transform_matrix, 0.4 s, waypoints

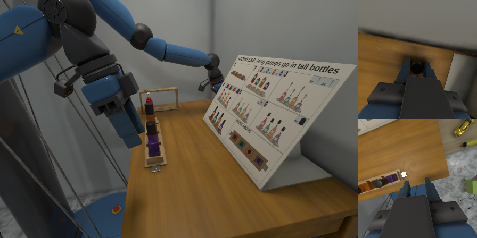R 300 -243 153, 30 -4 -95, -12 -99 0, 41. L 699 211 25, 32 0 -95, 0 -100 0, 37. Base. Camera 341 -562 315, 14 91 -40, 98 -18 -5
right matrix: 0.946 -0.125 0.299 0.300 -0.118 -0.992 -0.039 -0.243 0.302 0.002 -0.953 0.153; gripper: 0.041
left matrix: 0.949 0.001 0.316 0.699 0.001 -1.000 -0.001 0.211 0.316 0.002 -0.949 0.025; gripper: 0.037
base: 0.000 0.000 0.000

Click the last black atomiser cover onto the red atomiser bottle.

right matrix: 0.947 -0.110 0.302 0.300 -0.105 -0.994 -0.031 -0.243 0.304 -0.003 -0.953 0.153
left matrix: 0.949 -0.012 0.315 0.698 -0.010 -1.000 -0.007 0.212 0.315 0.004 -0.949 0.027; gripper: 0.001
